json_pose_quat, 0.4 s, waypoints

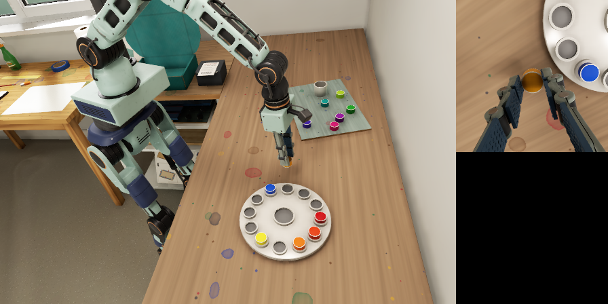R 628 47 94, 9 1 -100, 8 -100 0, 28. Base. Camera 928 -554 745, -49 56 -67, 83 52 -17
{"arm": {"position": [0.628, 0.047, 0.094], "rotation": [0.003, -0.998, -0.040, -0.046], "gripper": 0.028}, "base": [0.000, 0.000, 0.000]}

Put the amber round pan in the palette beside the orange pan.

{"arm": {"position": [0.679, -0.095, 0.094], "rotation": [0.000, -0.998, -0.040, -0.048], "gripper": 0.019}}
